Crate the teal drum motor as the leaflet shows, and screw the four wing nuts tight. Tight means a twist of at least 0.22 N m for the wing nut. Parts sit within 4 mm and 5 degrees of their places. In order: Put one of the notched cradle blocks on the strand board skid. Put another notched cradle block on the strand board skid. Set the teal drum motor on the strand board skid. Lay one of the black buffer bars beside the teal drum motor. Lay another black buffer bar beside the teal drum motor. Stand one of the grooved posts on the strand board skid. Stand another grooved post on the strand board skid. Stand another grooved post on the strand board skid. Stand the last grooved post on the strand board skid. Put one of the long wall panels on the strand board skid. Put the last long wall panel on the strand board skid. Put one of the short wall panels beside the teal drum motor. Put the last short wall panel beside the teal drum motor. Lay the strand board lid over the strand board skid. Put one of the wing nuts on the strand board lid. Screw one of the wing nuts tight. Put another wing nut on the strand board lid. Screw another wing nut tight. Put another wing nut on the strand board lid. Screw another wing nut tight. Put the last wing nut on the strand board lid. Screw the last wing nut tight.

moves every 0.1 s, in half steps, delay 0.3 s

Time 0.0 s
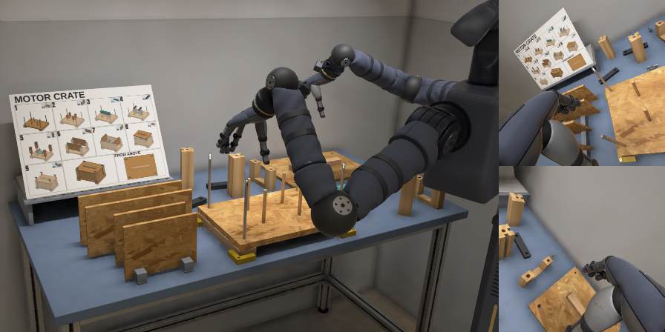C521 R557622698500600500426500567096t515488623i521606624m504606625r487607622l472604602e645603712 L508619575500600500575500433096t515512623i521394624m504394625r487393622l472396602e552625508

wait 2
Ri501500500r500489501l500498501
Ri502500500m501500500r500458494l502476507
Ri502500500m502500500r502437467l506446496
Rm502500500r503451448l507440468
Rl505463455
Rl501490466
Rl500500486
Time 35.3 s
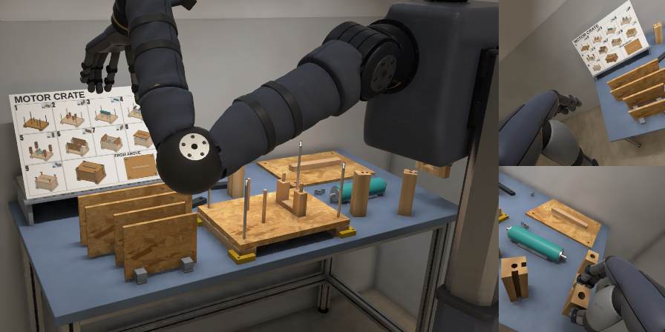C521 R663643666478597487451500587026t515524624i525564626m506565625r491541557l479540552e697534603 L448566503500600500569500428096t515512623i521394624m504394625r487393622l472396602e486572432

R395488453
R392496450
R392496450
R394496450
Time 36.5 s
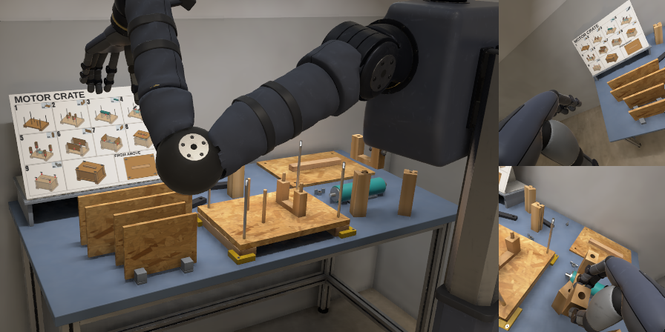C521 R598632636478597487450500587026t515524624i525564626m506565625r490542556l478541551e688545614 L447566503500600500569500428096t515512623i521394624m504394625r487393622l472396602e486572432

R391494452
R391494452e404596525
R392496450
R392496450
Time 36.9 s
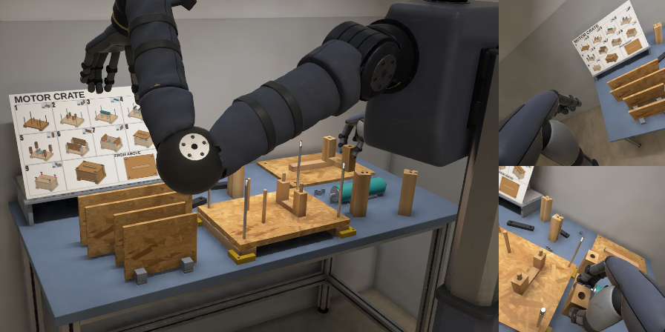C521 R575631625478597487450500587026t515524624i525564626m506565625r490542556l478541551e674568620 L448566503500600500569500428096t515512623i521394624m504394625r487393622l472396602e486572432

R394496450
R394494450e378558496
R394494450e376544489
R394496450e378536481
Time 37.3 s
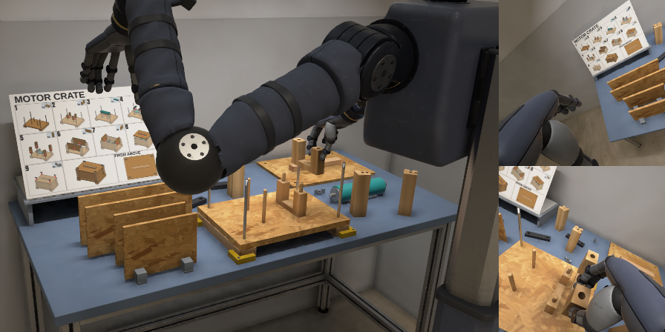C521 R551630615478597487450500587026t515524624i525564626m506565625r490542556l478541551e649586622 L447566503500600500569500428096t515512623i521394624m504394625r487393622l472396602e486572432

R403504455e391528475
R436524470
R471538485
R493528496
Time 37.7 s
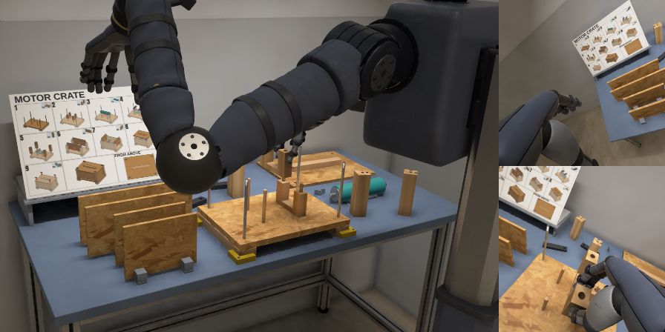C521 R528630604478597487450501587026t515524624i525564626m506565625r490542556l478541551e623594619 L447566503500600500569500428096t515512623i521394624m504394625r487393622l472396602e486572432

R500508500
hold
R502500501
hold
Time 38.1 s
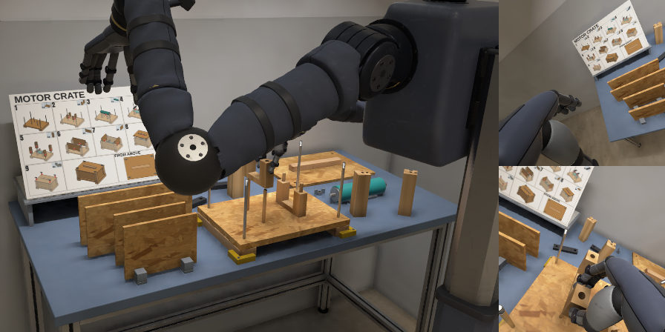C521 R521635601478597487450500587026t515524624i525564626m506565625r490542556l478541551e619597616 L447566503500600500569500428096t515512623i521394624m504394625r487393622l472396602e486572432

hold
hold
R503498499
R503498499
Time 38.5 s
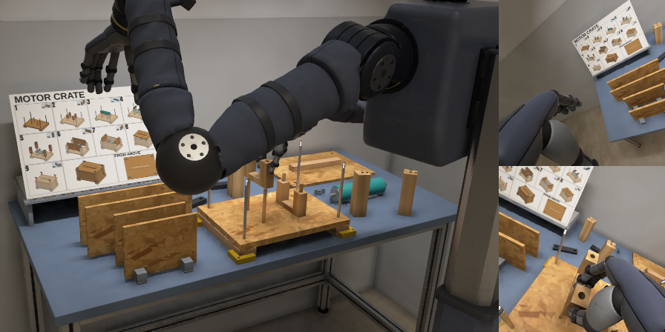C521 R521635601478597487450500587026t515524624i525564626m506565625r490542556l478541551e620597616 L447566503500600500569500428096t515512623i521394624m504394625r487393622l472396602e486572432

Rt503523493i497487496r500501500l500501499
hold
hold
R499502502
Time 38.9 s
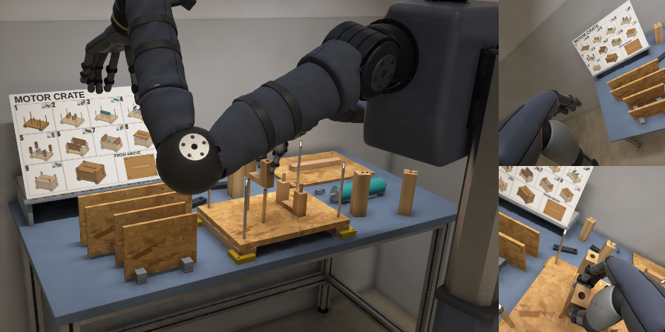C521 R522635601478597487450500587026t515524624i525564626m506565625r490542556l478541551e620597616 L447566503500600500569500428096t515512623i521394624m504394625r487393622l472396602e486572432

R499506504499502502500
R499508504501504503500
R501508504501506503500
R499508502
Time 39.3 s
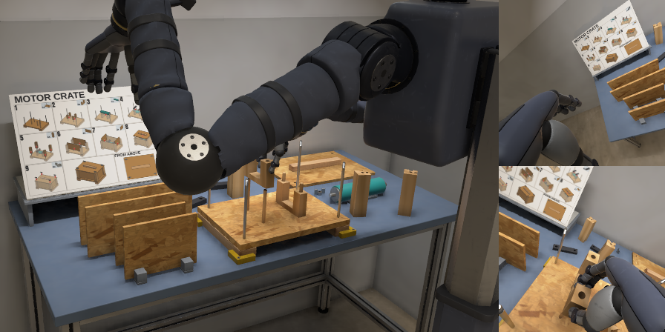C521 R522636601478597487451500587025t515524624i524564626m506565625r490543556l478542551e620597616 L447566503500600500569500428096t515512623i521394624m504394625r487393622l472396602e486572432

R499508502499502502500
R499508502
R501508503
R502510501
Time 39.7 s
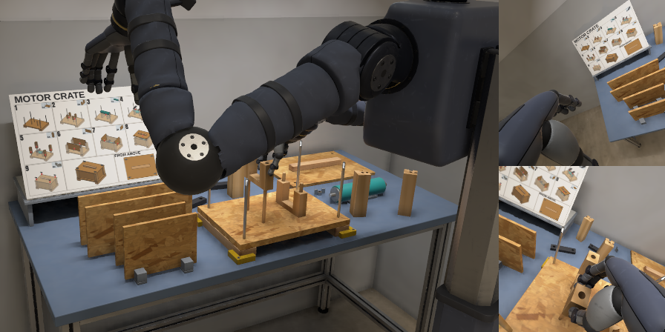C521 R521638602476596488453499588025t515524624i524564626m506565625r490543556l478542551e620599615 L447566503500600500569500428096t515512623i521394624m504394625r487393622l472396602e486572432

R500510500
R500508500
hold
hold
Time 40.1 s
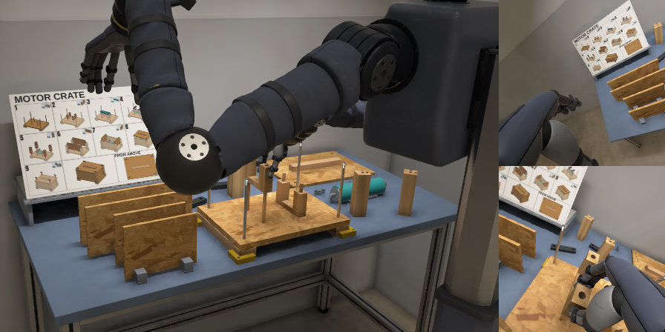C521 R521640602475596488454499589026t515524624i524564626m506565625r490543556l478542551e621599614 L447566503500600500569500428096t515512623i521394624m504394625r487393622l472396602e486572432

hold
R500518500502500501500
R501538498503498499500t501522494e502506494
R503552499503498499500e502508492
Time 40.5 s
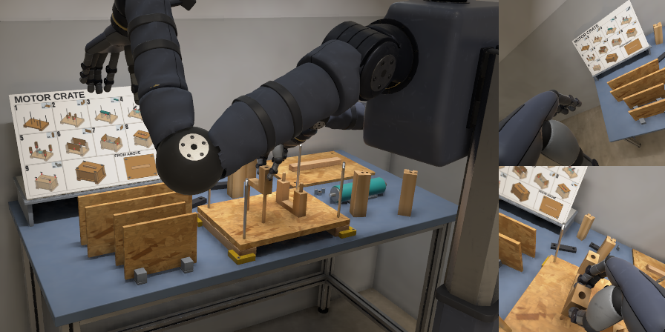C521 R521641602475596488453499589026t515524624i524564626m506565625r490543556l478542551e621599614 L447566503500600500569500428096t515512623i521394624m504394625r487393622l472396602e486572432

R500556500
R501564498
R501566498
R500554500
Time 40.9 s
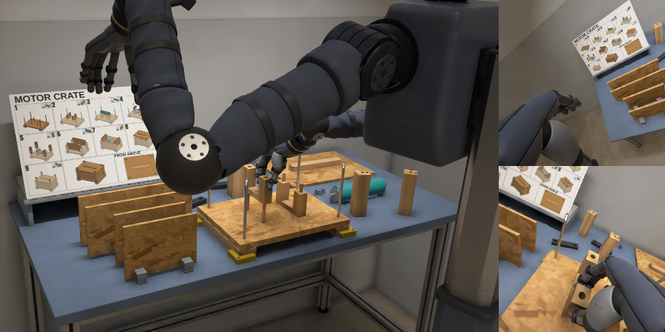C521 R521651602476596489453498588026t514524624i523564626m506565625r490543556l478542551e622602612 L447566503500600500569500428096t515512623i521394624m504394625r487393622l472396602e486572432

R502538501
R502520501
hold
hold
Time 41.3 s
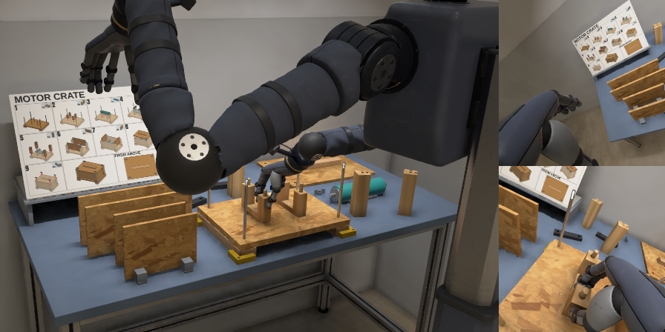C521 R521663602476596489453498588026t514524624i523564626m506565625r490543556l478542551e622605608 L447566503500600500569500428096t515512623i521394624m504394625r487393622l472396602e486572432

hold
Rt502517496i499490498m500492498
Rt501506499i500497499m500497499
Rt500499500i500501500m500501500
Rt500498500i500502500m500502500
Rt500497500i499503500m500503500
Rt500496500i499504500m500504500
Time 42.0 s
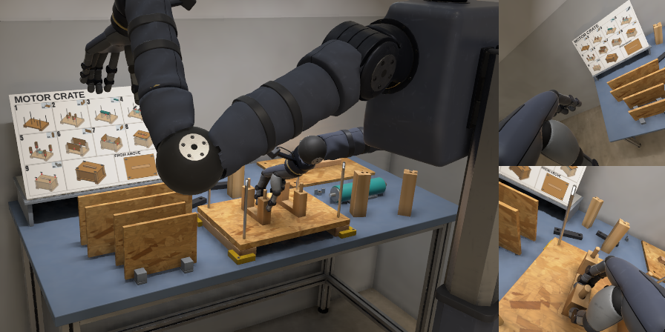C521 R521663602476596489453498588028t515523624i524565626m506566626r490543556l478542551e622605608 L448566503500600500569500428096t515512623i521394624m504394625r487393622l472396602e486572432

Rt500490500i500514500m500512500r500499502l500498503
Rt500483500i500520500m500519500r500498506l500499503
Rt501479500i500523499m500523500r500499504l501498505
Rt501486500i500515499r500499503l501499503
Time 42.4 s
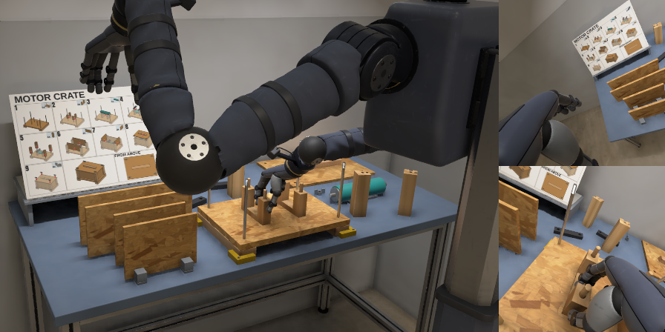C521 R521664602476596489453498588040t514517624i523572626m506572626r490542557l478542551e622605608 L447566503500600500569500428096t515512623i521394624m504394625r487393622l472396602e486572432

Rr500500502
Rt500499500l501499503
Rr500500502
Rr500500502
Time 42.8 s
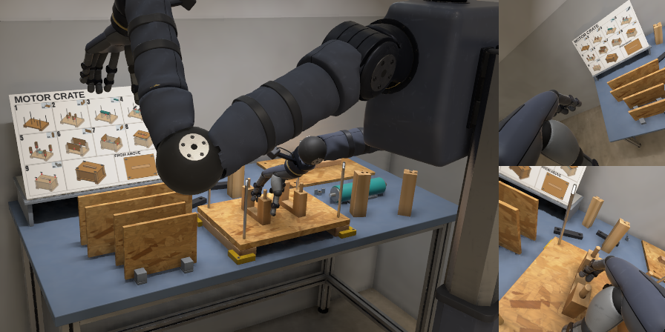C521 R521664602476596489453498588082t515498625i523595625m506595626r490541562l478540556e622605608 L447566503500600500569500428096t515512623i521394624m504394625r487393622l472396602e486572432

Rr500500502l500500502
Rr500500502
R500496500
R500480500e498490512
R500460500
R500442500
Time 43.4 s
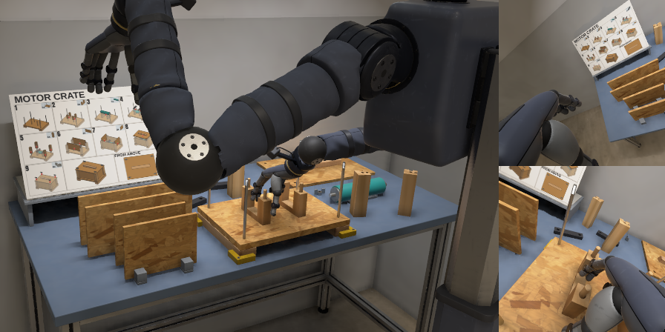C521 R521664602476596489453498588082t515498625i523595625m506595626r490541565l479539560e622605608 L447566503500600500569500428096t515512623i521394624m504394625r487393622l472396602e486572432

R500434500
R500442500500498500500
R500456500
R500476500
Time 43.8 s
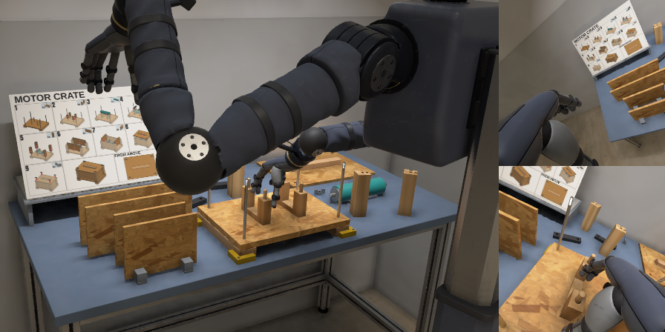C521 R521654602475596489453498588082t515498625i523595625m506595626r490541566l479539560e622602611 L447566503500600500569500428096t515512623i521394624m504394625r487393622l472396602e486572432

hold
hold
hold
Ri500501500
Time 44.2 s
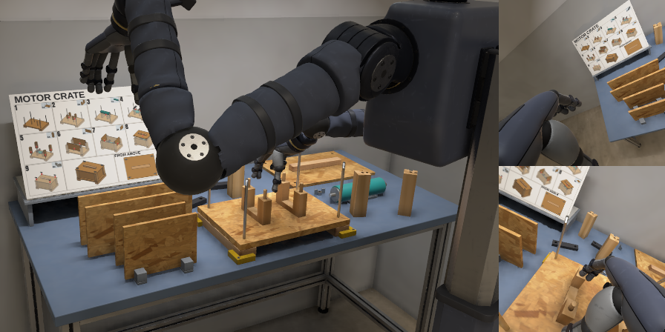C521 R521646602476596489452498588082t515498625i523595625m506595626r490541566l479539560e622601613 L447566503500600500569500428096t515512623i521394624m504394625r487393622l472396602e486572432

Rt500498500i500504500m500502500r500500503l500500501
Rt500494500i499507500m499506500r499501525l501498514
Rt500491499i498506500m498509500r497526551l499510538
Rt500493499i498506499m498509500r495552551l493542546
Rt500496499r498562527l492562527
Rl495549504
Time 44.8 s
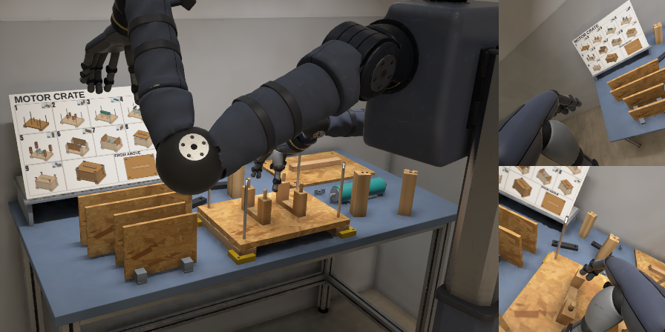C521 R521646602476596489452498588092t515493625i523601625m506599626r490539583l480536569e622601613 L447566503500600500569500428096t515512623i521394624m504394625r487393622l472396602e486572432

Rr502519497l499525493
Rl500511495
R503484503t500508501i500495501m500492499r500497499l500498501e499490510
R510458509t500510501m500489499r500495500e502480520
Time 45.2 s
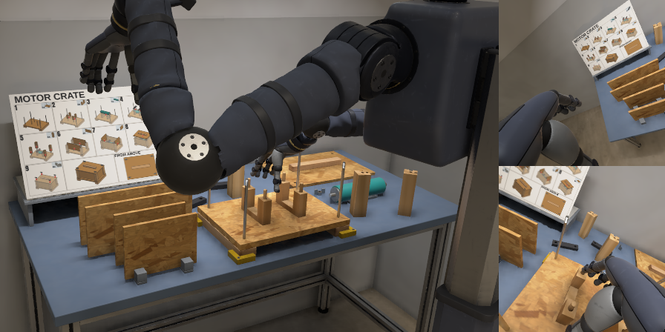C521 R521646602476596489452498588096t515488623i521605625m504606626r487603623l472597606e622601613 L447566503500600500569500428096t515512623i521394624m504394625r487393622l472396602e486572432

R530452530501500496500m500496500r500494500e523472526
R558470556502500494500i500501499m500496500r500494500l501500500e555466532
R578492574504500493500i500503498l500499501e580462533
R585506583504500493500i500504498e588460527
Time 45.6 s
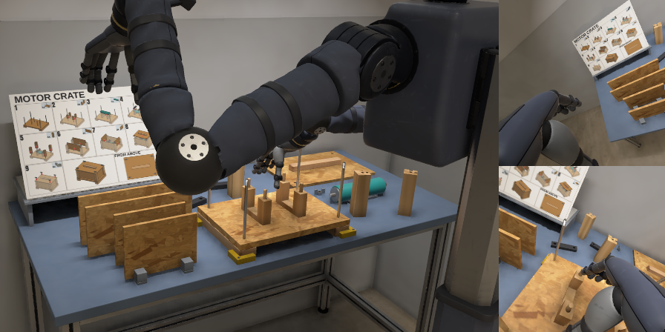C521 R523640603476596489452498588086t515497624i521597627m504598625r488602621l472598606e624597616 L447566503500600500569500428096t515512623i521394624m504394625r487393622l472396602e486572432

R587514585502500492500i500504498l500499500e590456521
R587516584502500492500i500504498
R587516584502500492500t500504501i500507498m500499500
R587516584503500490500t500510501i500504499m500497500
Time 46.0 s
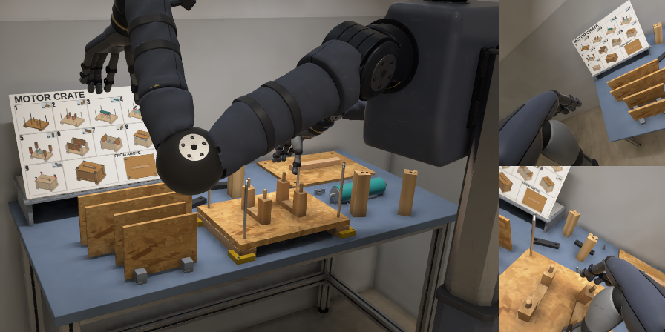C521 R540639620481598492452498588082t515498624i521595627m504595625r488596621l472597606e642588622 L448566503500600500569500428096t515512623i521394624m504394625r487393622l472396602e486572432

R587514584505498491500t500499500i500504498m500500501l499503499
R587514584504498493500m500501500e560448502
R587516584504500493500i500502499e552448500
R587516585504500493500t500498500
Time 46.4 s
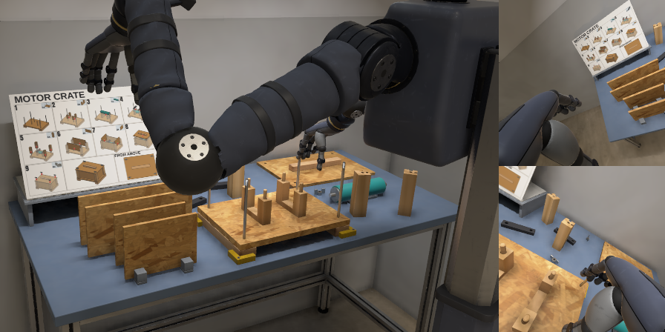C521 R559643638487599494452499587076t515504625i521597627m504594625r488596621l473594607e659578623 L447566503500600500569500428096t515512623i521394624m504394625r487393622l472396602e486572432

R587516584502500492500i500504498
R585514583502500492500i501506498
R584518580504500493500t501508501i500505499m500498500
R581528577504500493500t501517501i500501500m500496500
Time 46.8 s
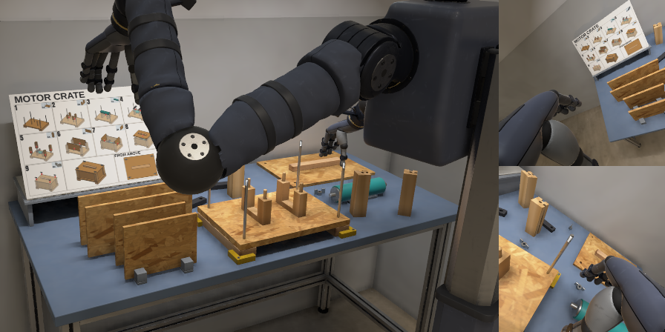C521 R578646657493600497451499587082t515498624i520595627m504595625r488596621l472597606e669568623 L447566503500600500569500428096t515512623i521394624m504394625r487393622l472396602e486572432

R567542567504500493500t501523500i500495501m500494500
R550560549i500493501
R529570528501500496500t499485499i500502498m500504500
R513566512
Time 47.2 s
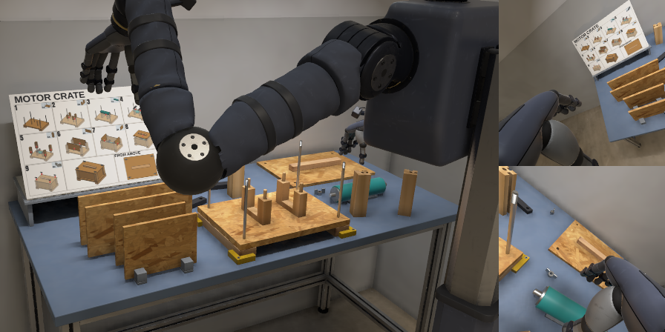C521 R597651674498600499451500587070t516510626i521597627m504592625r488596621l472597606e673565622 L448566503500600500569500428096t515512623i521394624m504394625r487393622l472396602e486572432

R503546503i500503498
R503520499t500493499
hold
R500498500
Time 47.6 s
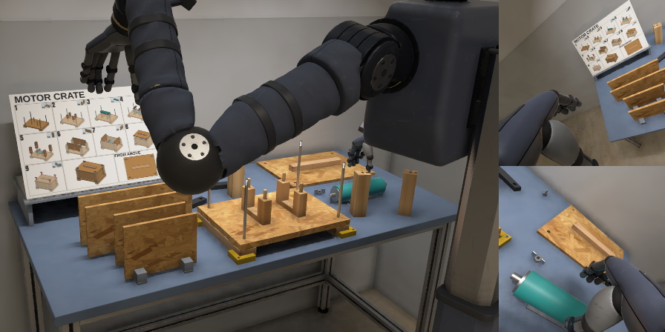C521 R602665680500600500450501587078t515502625i521596626m504594625r488596621l472597606e669572622 L447566503500600500569500428096t515512623i521394624m504394625r487393622l472396602e486572432

hold
R497512501
R497534501499502502500
R498548499e479528500
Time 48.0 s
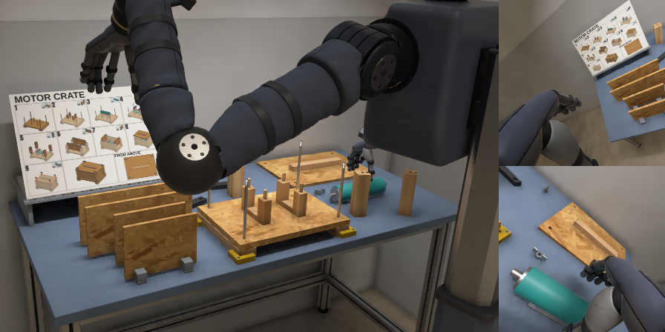C521 R603667680500600500451500587081t515498624i521595625m504595625r488596621l472597606e669572621 L448566503500600500569500428096t515512623i521394624m504394625r487393622l472396602e486572432

R500550500e477528499
R497546501e476530497
R500544500e479530493
R500532500e485522495
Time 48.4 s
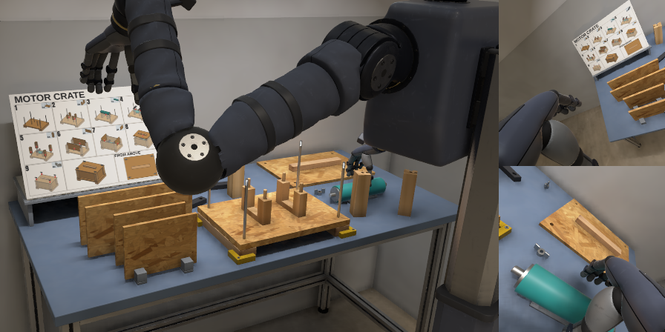C521 R602674680500600500451500587082t515498624i521595625m504595625r488596621l472597606e665578621 L447566503500600500569500428096t515512623i521394624m504394625r487393622l472396602e486572432

R500514500e492510498
R500502500e498502499
hold
hold
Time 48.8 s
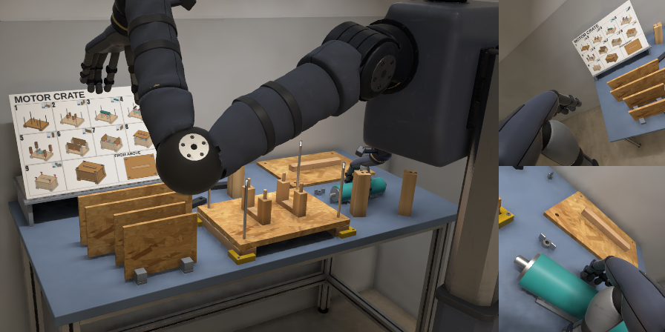C521 R602682680500600500451500587082t515498624i521595625m504595625r488596621l472597606e661582620 L447566503500600500569500428096t515512623i521394624m504394625r487393622l472396602e486572432

Rt500505500i500495500m500495500r500494500l500496502
hold
Rt500505500i500495500m500495500r500494500l500496502
Rt500505500i500495500m500495500r500494500l501496501
Rt500505500i500495500m500495500r500494500l501496501
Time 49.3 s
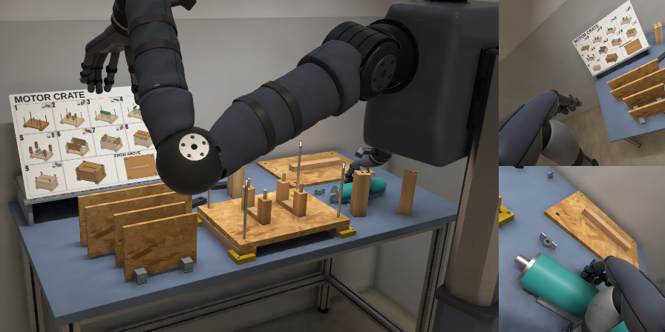C521 R602682680500600500451500587076t515501624i521592625m504592625r488593621l472594607e661582620 L447566503500600500569500428096t515512623i521394624m504394625r487393622l472396602e486572432

Rt500505500i500495500m500495500r500495500l500496500
Rt500504500i500495500m500495500r500495500l499499499
Rt500504500i500495500m500495500r500495500l499501499
Rt500504500i500495500m500495500r500495500l499502498
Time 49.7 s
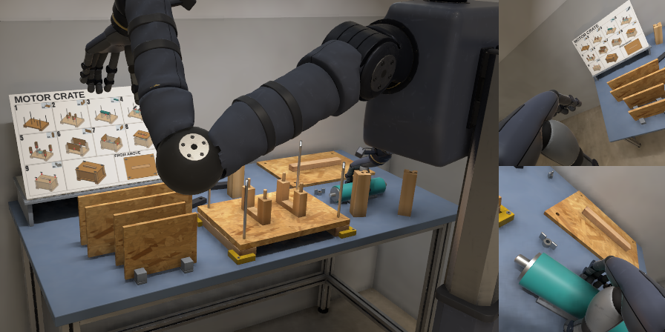C521 R602682680500600500451500587064t515507624i521586625m504586625r488585621l473586610e661582620 L447566503500600500569500428096t515512623i521394624m504394625r487393622l472396602e486572432

Rt500504500i501495500m500495500r500495500l499503498
Rt500504500i501495500m500495500r500500501
Rt500506500i500497500m500499500r500499500l500495500
Rt501521497i499490499m500496499r500497500l500491500
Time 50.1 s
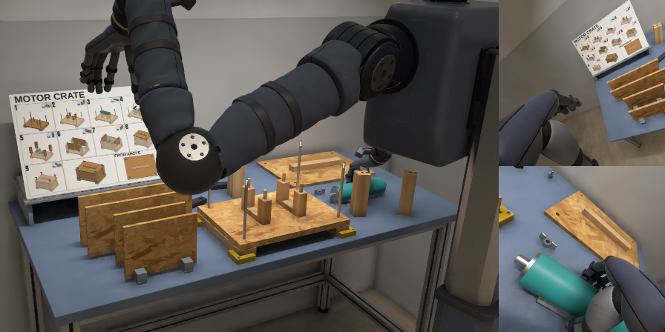C521 R602682680500600500451500587054t515512624i521580625m504580625r488580621l473584610e661582620 L447566503500600500569500428096t515512623i521394624m504394625r487393622l472396602e486572432

Rt503535492i499483497m500492498r500495499
R500486500t503538490i500480496m500489498r500494499l500497500
R500460500t504539489i500478495m500487497l500498500
R499430502502502501500i499477495m500486497l500497500
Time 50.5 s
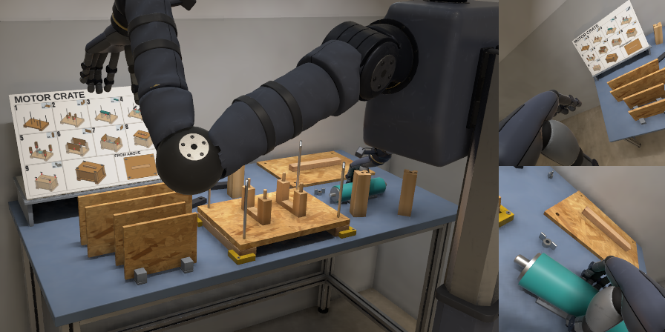C521 R602682680500600500451500587050t515514624i521579626m504579625r488580622l473578609e661582620 L447566503500600500569500428096t515512623i521394624m504394625r487393622l472396602e486572432

R497404501t502539488i499477495m500487497
R495388496l500498500
R492390493
R478402483t500538488l500498500
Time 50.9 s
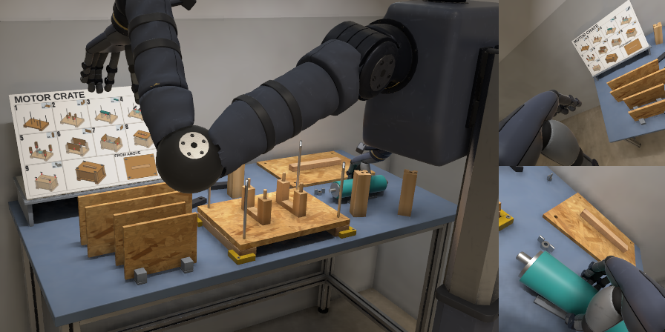C521 R602674680500600500452500588048t517515625i520579625m504579626r487579622l472576609e667575621 L447566504500600500569500428096t515512623i521394624m504394625r487393622l472396602e486572432

R460416467
R441430453
R428450440e482504509
R421470431e469518511
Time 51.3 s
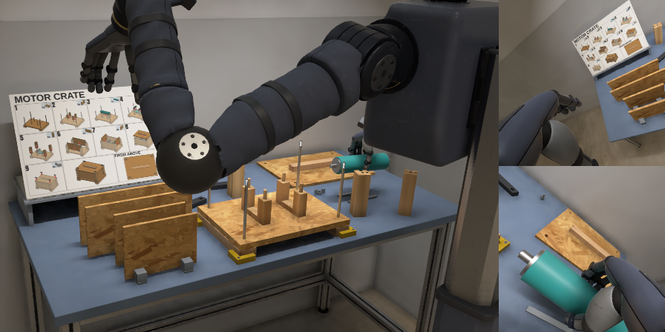C521 R599654677500600500452500588048t517515625i520579625m504579626r487579622l472575609e673566622 L448566504500600500569500428096t515512623i521394624m504394625r487393622l472396602e486572432

R419478431500498500500e461528511
R420480433t499538488r501495499l501498500e457532510
R420478433e451534510
R423478432e445536508
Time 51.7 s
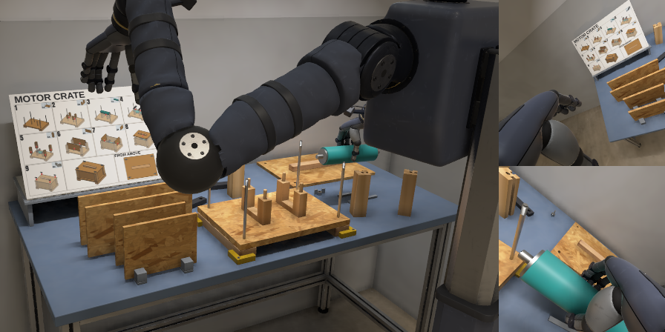C521 R584647665500600500452500588048t517515625i520579625m504579626r487579622l472575609e668569624 L447566503500600500569500428096t515512623i521394624m504394625r487393622l472396602e486572432

R423478430e439534508
R421478431e433536507
R420478433t498538488m501487496l500498500e428536503
R421480431e423534499
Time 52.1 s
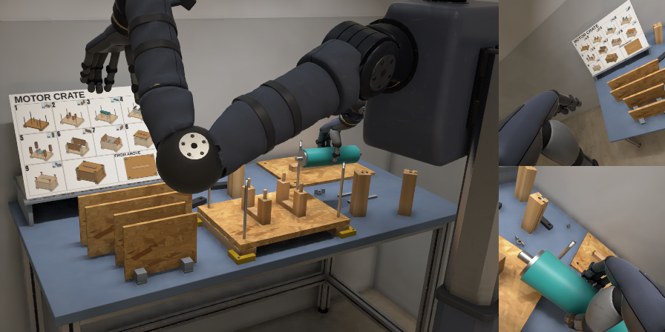C521 R567644651500600500452500587048t516515625i520579625m504578626r488579621l473575609e656577625 L447566504500600500569500428096t515512623i521394624m504394625r487393622l472396602e486572432

R423480432e418532495
R423480430501498498500e414530492
R423478432e411524489
R426490435e415524482
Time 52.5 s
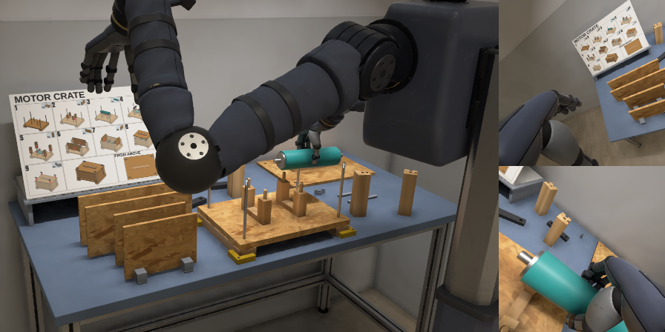C521 R549642636500600500451500587048t515515625i520578625m504578626r488579621l473575609e640585625 L447566504500600500569500428096t515512623i521394624m504394625r487393622l472396602e486572432

R434514442e426526475
R452532458e447524475
R477542478e474520482
R498532493e495514490
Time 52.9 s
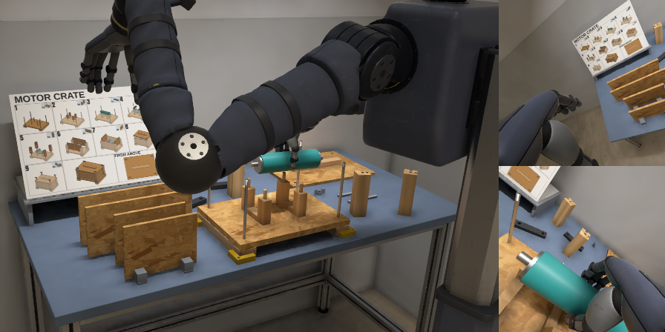C521 R532641622501600500451500587048t515515625i520578625m504578626r488579621l473575609e621592621 L447566503500600500569500428096t515512623i521394624m504394625r487393622l472396602e486572432

R504510499e501504496
R503494499e502498501
Re499498502
hold
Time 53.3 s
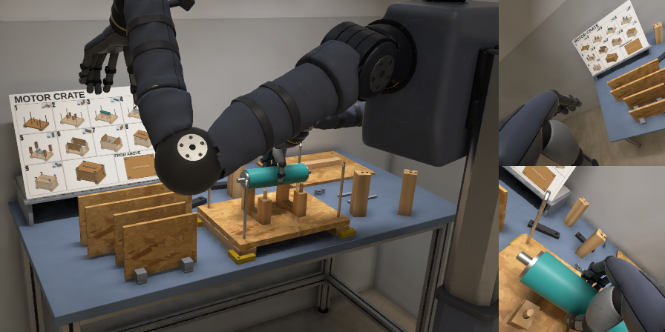C521 R528650618501600500451500587048t515515625i520578626m504578626r488579621l473575609e618595618 L447566503500600500569500428096t515512623i521394624m504394625r487393622l472396602e486572432

hold
hold
R503488499
hold
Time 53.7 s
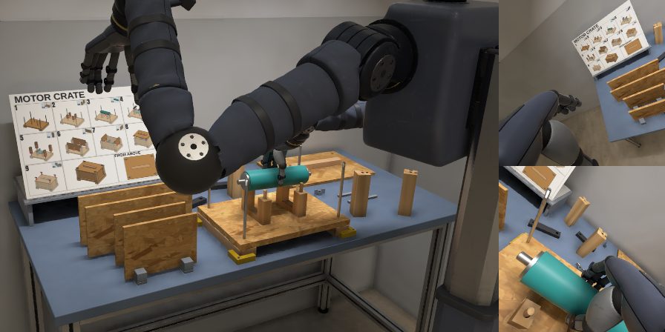C521 R528650618501600500451500587048t515515625i520578626m504578626r488579621l473575609e618595618 L447566503500600500569500428096t515512623i521394624m504394625r487393622l472396602e486572432

hold
hold
hold
R501496498503498497500
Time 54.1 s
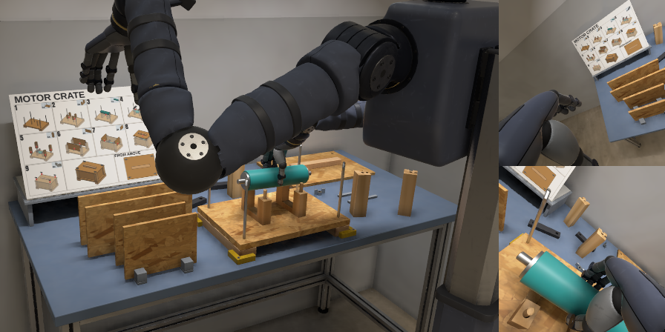C521 R528650618500600500451500587048t515515625i520578626m504578626r488579621l473575609e618595618 L447566503500600500569500428096t515512623i521394624m504394625r487393622l472396602e486572432

R501500496504496495500
R501502496
R501500498501498496500
R501500498
